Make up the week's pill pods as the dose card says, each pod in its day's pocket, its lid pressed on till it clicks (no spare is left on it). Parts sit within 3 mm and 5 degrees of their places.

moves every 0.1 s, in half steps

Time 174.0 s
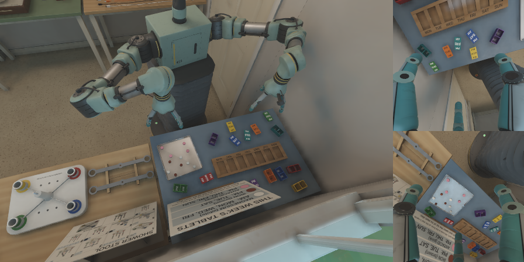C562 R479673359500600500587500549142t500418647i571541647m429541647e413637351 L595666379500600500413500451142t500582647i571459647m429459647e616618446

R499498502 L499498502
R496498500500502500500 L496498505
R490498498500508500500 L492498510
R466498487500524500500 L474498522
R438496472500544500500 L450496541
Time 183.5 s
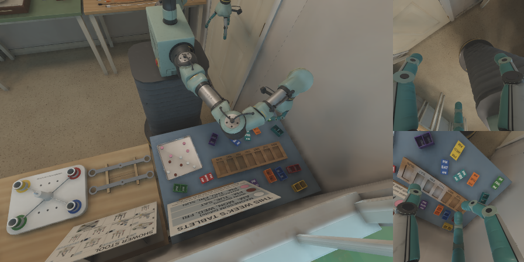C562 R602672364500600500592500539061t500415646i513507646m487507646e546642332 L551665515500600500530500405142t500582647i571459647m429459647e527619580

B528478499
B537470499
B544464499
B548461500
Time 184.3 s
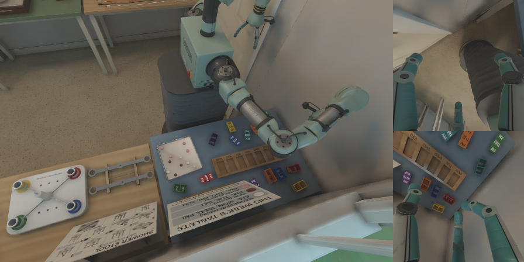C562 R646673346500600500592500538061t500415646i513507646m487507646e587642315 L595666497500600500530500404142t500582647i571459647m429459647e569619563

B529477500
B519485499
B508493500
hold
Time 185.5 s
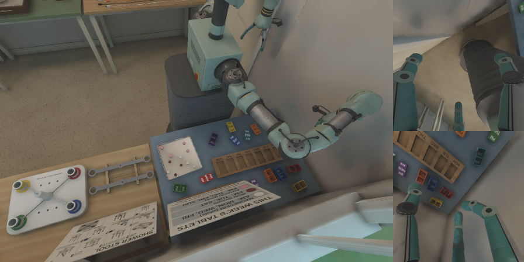C562 R653672343500600500592500538061t500415646i513507646m487507646e597642311 L602665494500600500530500404142t500582647i571459647m429459647e579619559

hold
hold
R499502497
R499508491
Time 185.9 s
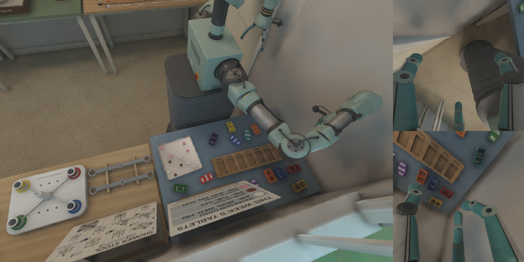C562 R653673343500600500592500538061t500415646i513507646m487507646e597642311 L603665494500600500530500404142t500582647i571459647m429459647e579619559

R504528474
R509550454
R516578429
R522600410
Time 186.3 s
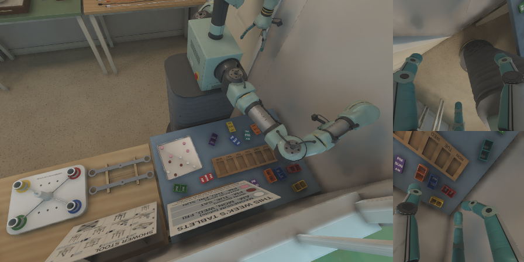C562 R655682335500600500592500538061t500415646i513507646m487507646e594644310 L602665494500600500530500404142t500582647i571459647m429459647e579619559

R525616396
R527622390
R526624388
R526624388
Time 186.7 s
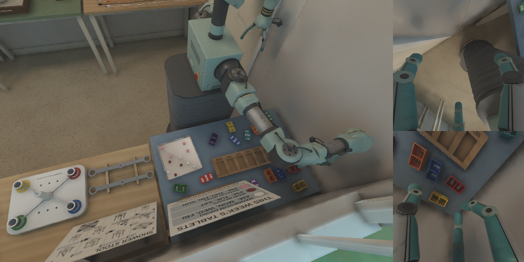C562 R660702318499600501592501538061t500415646i513507646m487507646e591647308 L602665494500600500530500404142t500582647i571459647m429459647e579619559

R524622393499498497500
R524616402
R518604424
R512588445
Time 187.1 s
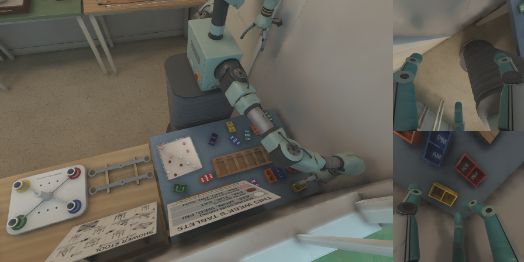C562 R664720303499600501592500539061t500415646i513507646m487507646e594650310 L603665494500600500530500404142t500582647i571459647m429459647e579619559

R505560470
R501536485
hold
hold
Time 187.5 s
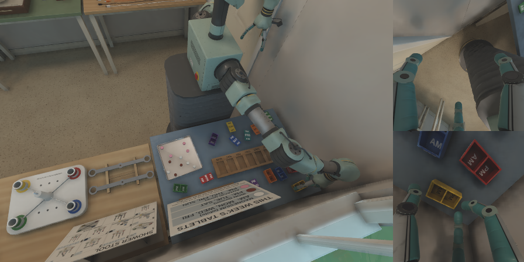C562 R665727300500600500592500539061t500415646i513507646m487507646e596653311 L602665494500600500530500404142t500582647i571459647m429459647e579619559

hold
hold
R497504501
R497512501
R497520503
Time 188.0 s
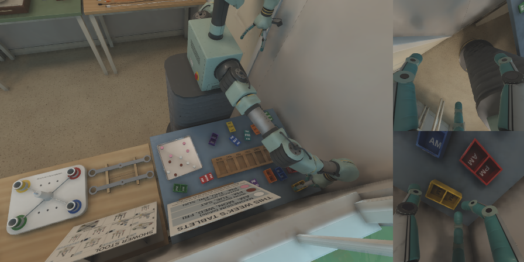C562 R665728300500600500592500539061t500415646i513507646m487507646e596653311 L602665494500600500530500404142t500582647i571459647m429459647e579619559

R497524501
R497522501
R497518501
hold
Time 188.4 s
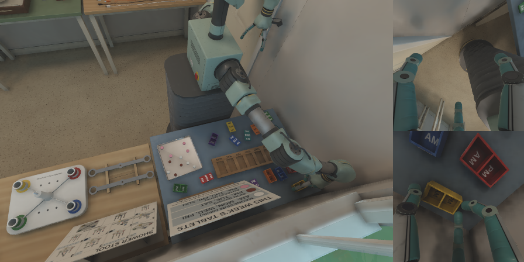C562 R665732300500600500592500539061t500415646i513507646m487507646e597655312 L602665494500600500530500404142t500582647i571459647m429459647e579619559

R497504503
hold
hold
hold
Rt500505500
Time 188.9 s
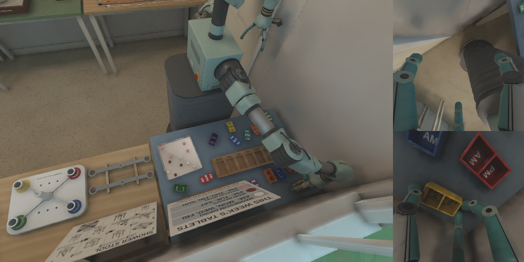C562 R665733300500600500592500539061t500415646i513507646m487507646e597655312 L602665494500600500530500404142t500582647i571459647m429459647e579619559

hold
Rt500507499
Rt500512500
Rt500515500
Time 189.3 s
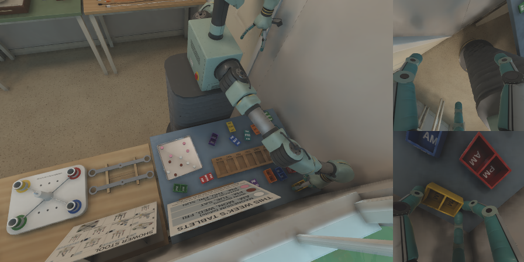C562 R665733300500600500592500539055t500425646i513508647m487508647e597655312 L602665494500600500530500404142t500582647i571459647m429459647e579619559

Rt500518499
Rt500521499i501498500m499498500
Rt500523500i501494500m499495500
Rt500521502i501490499m499490499
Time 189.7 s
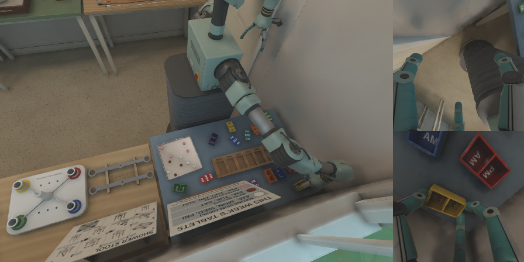C562 R665733300500600500592500539054t500433644i514513648m487514648e597655312 L602665494500600500530500404142t500582647i571459647m429459647e579619559

Rt500519505i501484497m499484497
Rt500514507i499481496m500481496
hold
hold
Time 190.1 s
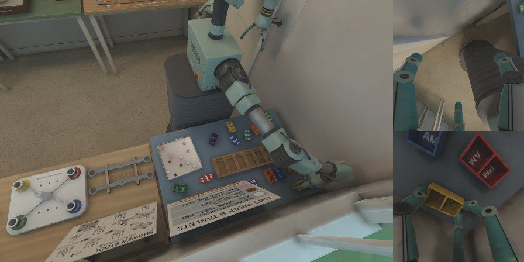C562 R665733300500600500592500539054t500427648i513508647m486508647e597655312 L602665494500600500530500404142t500582647i571459647m429459647e579619559

hold
R497488501
R497476501
R495450502498492499500
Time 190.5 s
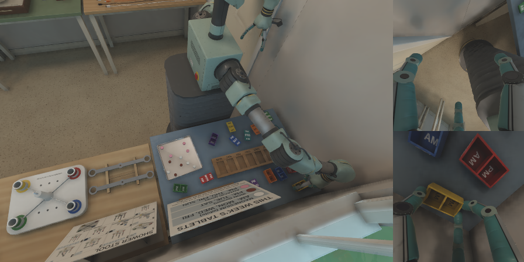C562 R665732300500600500592500539054t500426648i513508647m486507647e597655312 L602665494500600500530500404142t500582647i571459647m429459647e579619559

R489428506498478499500
R477422510498452499500
R466432517499426497500
R455456522499400497500
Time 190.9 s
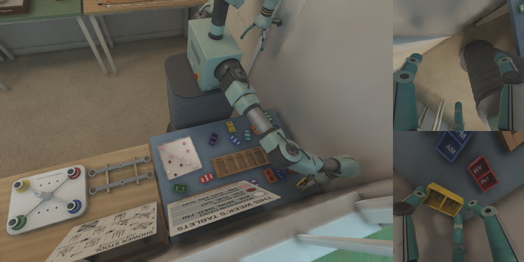C562 R662721302501600499578500563054t500426648i513508647m486507647e592651309 L602665494500600500530500404142t500582647i571459647m429459647e579619559

R449476528499382497500
R444490530497370497500
R441494531496366499500
R441496531496364499500
